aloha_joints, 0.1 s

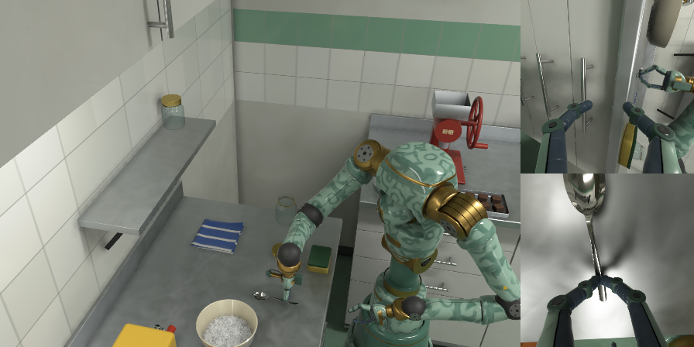R joints 42 18 -45 91 -141 106 0, 404 -74 13, 0 0 -100, -72 -70 0, 0, tips 0 -11 95, 0 -3 95. L joints -22 40 -30 123 -163 14 0, 266 64 -11, 67 -63 -39, 29 -26 92, 30, tips 0 21 97, 0 -20 97. Torso joints 414. Camera 991 763 1118, -43 -72 -55, -86 52 -1
[-0.375, 0.696, -0.520, 2.155, -2.841, 0.237, 0.003, 0.36, 0.000, 0.021, 0.097, 0.000, -0.020, 0.097, 0.734, 0.315, -0.781, 1.581, -2.457, 1.855, 0.006, 0.00, 0.000, -0.011, 0.095, 0.000, -0.003, 0.095, 0.414]

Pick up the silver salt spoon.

[-0.375, 0.696, -0.520, 2.155, -2.840, 0.237, 0.003, 0.36, 0.000, 0.021, 0.097, 0.000, -0.020, 0.097, 0.731, 0.312, -0.785, 1.585, -2.459, 1.857, 0.010, 0.00, 0.000, -0.010, 0.095, 0.000, -0.007, 0.094, 0.414]
